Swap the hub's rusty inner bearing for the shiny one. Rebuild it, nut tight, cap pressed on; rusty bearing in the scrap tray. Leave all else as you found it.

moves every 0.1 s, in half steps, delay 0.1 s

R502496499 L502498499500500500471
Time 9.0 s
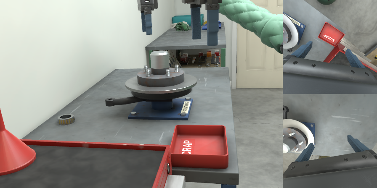C516 R501532569500600500488500599110e579497667 L532525438500600500512500401110e610490341

L498498514
L493500535
R502498501 L484504562e450480541
L476508585e435472558
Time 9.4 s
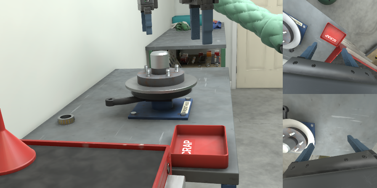C516 R501531569500600500488500599110e579497667 L530525446500600500512500401081e604487346

L473508596e429472568
L474506601e427474574
L474506601e428478576
L474508601e429480581
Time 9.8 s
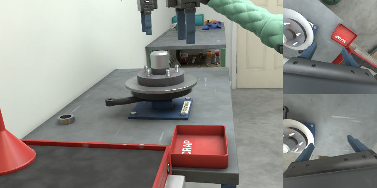C516 R501532569500600500488500599110e579497667 L523527468501600499512499401081e590480361

L472508600e431484583
L472508600e432488586
L472508598e436492587
L472508600e438494589
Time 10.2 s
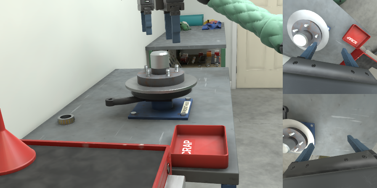C516 R501532569500600500488500599110e579497666 L517530490501600499512499401081e577476380

L474506592501500502500e442498586
L479506581e451502576
L484504562e461506562
L491502543e471506548
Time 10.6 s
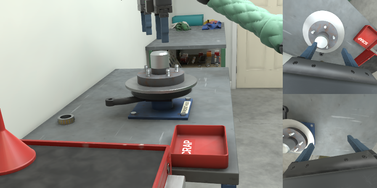C516 R501532569500600500488500599110e579496666 L511532509500600500512499401081e568474396

L496498524
L499498512
L499498504
hold
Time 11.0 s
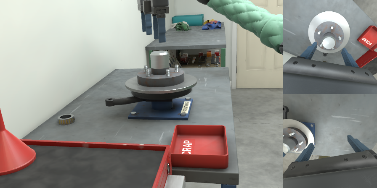C516 R501531569500600500488500599110e579496666 L510532513500600500512500401081e567474399

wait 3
L502496499
L505494497
hold
hold
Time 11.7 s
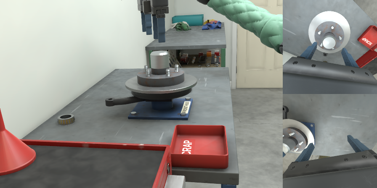C516 R501532569500600500488500599110e579497666 L510532513500600500512500401081e567474399

hold
L502520501
L502544501
L500558500e476528506
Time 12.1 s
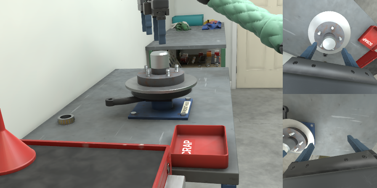C516 R501532569500600500488500599110e579497666 L510537513500600500512500401081e565476399

L502560501e478526507
L502550499e478526505
L504538499e480524505
L504522499e484518506
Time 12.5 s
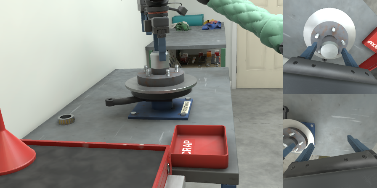C516 R501532569500600500488500599110e579496666 L510548514500600500512500401081e563480399

L502512499500500500460e488514507
L501506498500500500460
L502502499500500500460
L502500499500500500460
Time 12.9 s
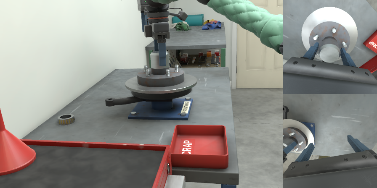C516 R501532569500600500488500599110e579497666 L510551514500600500512500401059e562480399

L503498497500500500490
L503498497500500500490
L503498497500500500490
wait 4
L503474497
L503450497
L503428497e508482510
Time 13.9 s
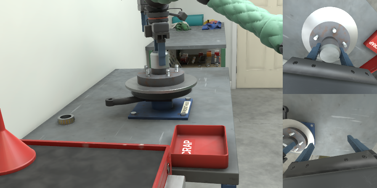C516 R501532569500600500488500599110e579497666 L510548514500600500512500401059e563479399

L501430496e508482510
L488456484500498500500e499498504
R502498494500500500460 L471492470500496500500e489516493
R503502472500500500460 L452522454500496500500e485530486
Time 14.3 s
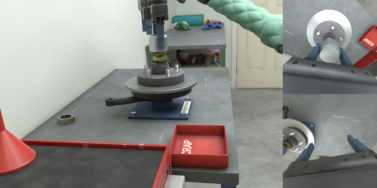C516 R501531569500600500488500599110e579496666 L508537511500600500513500401059e565477398

R509506449500500500460 L441536441500494500500e482538481
R516508422500500500463 L436542436502494501500e480542480
R519508404 L434542435501492502500e480542482
R522512392 L432544435499492502500e477544486
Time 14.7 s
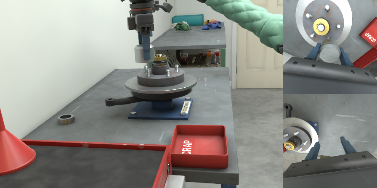C516 R503534556500600500488500599061e573491658 L494545499500600501517500402059e563484392

R520514392 L432546435500494500500e476544490
R519514393 L432544435500494500500
R518514397e449478425 L434544435499492502500
R520512400499500502500e454478424 L436550438499492502500
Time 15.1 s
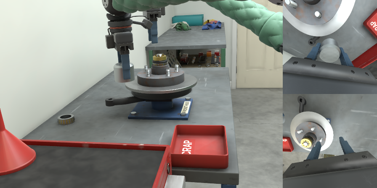C516 R507537533500600500488500599061e563484643 L478556485501600500523500403059e560492388

R516508413e458484429 L441554441499494502500
R513506435e465492443 L447570449499494502500
R509502457e475498462 L457578460499496502500
R508500477 L474582475
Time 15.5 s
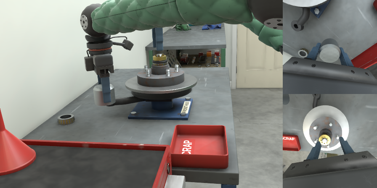C516 R509540516500600500488499599061e558481632 L465571473500600500528500404059e556501386

R505500489 L487572486500498500500
R503498495 L497554495
R503496497 L501534498e485524511
L502518499
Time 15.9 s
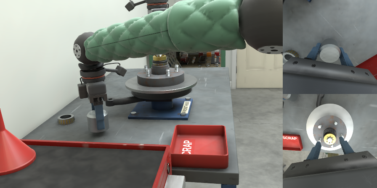C516 R509540514500600500488500599061e557480631 L462586470500600500529500404059e554508385

L502508499499500502522
hold
L502496499500500500500
hold
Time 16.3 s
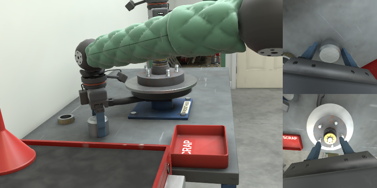C516 R510540514500600500488500599061e557480631 L462588470500600500529500404081e554508385

hold
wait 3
R505496497 L502496501
R505494497
hold
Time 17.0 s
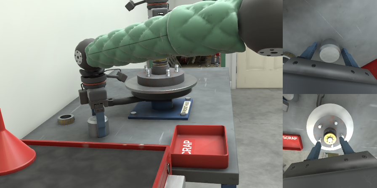C516 R510540513500600500488500599061e557480631 L462588470500600500529500404081e554508385

hold
hold
R502512501
R502526501
R502526501 L502498501
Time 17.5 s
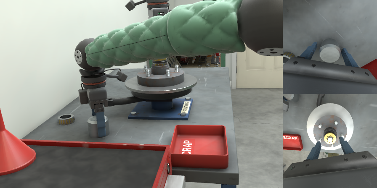C516 R510542514500600500488500599061e556482631 L462588470500600500529500404081e554508385

R500518500e486510492
R502510499e488506491
R505506497500500500460e488508491
R502504499500500500460e488510491
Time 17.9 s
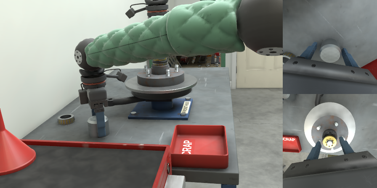C516 R510546514500600500488500599061e556482631 L462588470500600500529500404081e554508385

R502502499500500500460
R502500499500500500460
R502500499500500500490
R502500499500500500490
R502500499500500500490
hold
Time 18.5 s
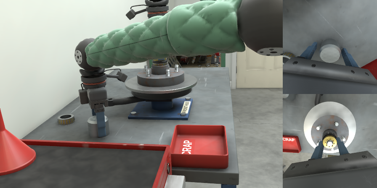C516 R510547514500600500488500599042e555482631 L462588470500600500529500404081e554508385

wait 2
R502474499
R502450501
R501442504e504488493
R495454513500502500500e505492497
R483484535500506500500e501510513
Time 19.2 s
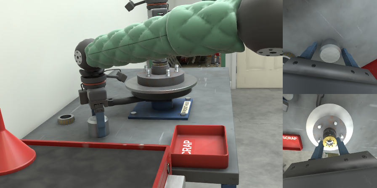C516 R509537515500600500488500599042e558480632 L462588470500600500529500404081e554508385

R469516556500510500500e499528529 L501494498
R458534574500512500500e500540539 L500476500
R456542584500512500500e501544544 L502450501
R455542587502514501500e503544544 L504422501
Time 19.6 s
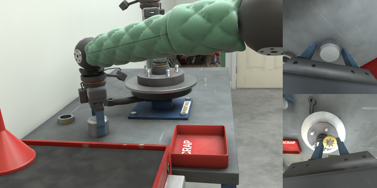C516 R501542528500600500496500600042e561486642 L462585470500600500529500404081e555506385

R455542585502514501500e502544540 L508402502500502500500
R456548584500514500500e503546538 L516398510500506500500
R457554578499514502500e502544533 L527402522500510500468
R459566572501512502500e497546528 L543412534500516500500
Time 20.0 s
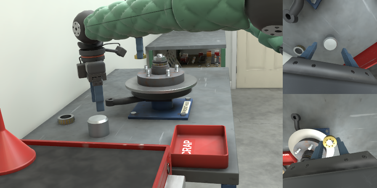C516 R491553547501600500507500600042e564495652 L464564472500600500526500403081e558497387

R465574563502510501500e493544521 L556428548500524500500
R472586551500508500500e488546515 L566442556500528500500
R480590538499506502500e486546513 L571454562501530498500
R487592526502504501500e480544505 L575458563501530498500
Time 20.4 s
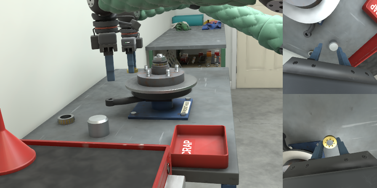C516 R484571560501600500514500599042e564504658 L476550484500600500508500400049e561489389

R495582513502504501500e478538498 L574462565500530500500
R499560504e481528495 L574460565500532500500
R502538501e483522494 L576460565500532500500
R502518499e486512492 L575462563502530501500
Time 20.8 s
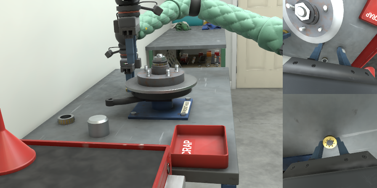C516 R482588563500600500516500599042e562510659 L492542498500600499484499401049e563484393

R502510499500500500518e488506491 L573464562502530499500
Re489508493 L565476554501526498500
L551496542500520500500
R501496498 L530512526500514500500
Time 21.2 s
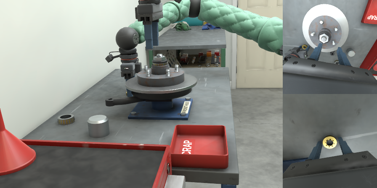C516 R482590563500600500516500599060e561511659 L507536511500600500464500407049e562481397

L514520510
L506516500
L505508497
L502502499
